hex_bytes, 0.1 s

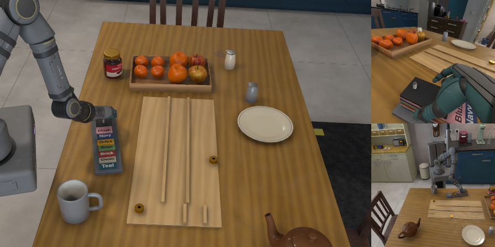R -222 970 1174, -12 81 57, 98 0 21, 44, tips 13 1 105, 13 78 106, 5 37 59. Base. Camera 1027, 3 64 77, 100 -5 0

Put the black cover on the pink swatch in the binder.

80B8057E5800800800738800800800800800800800801813800800800
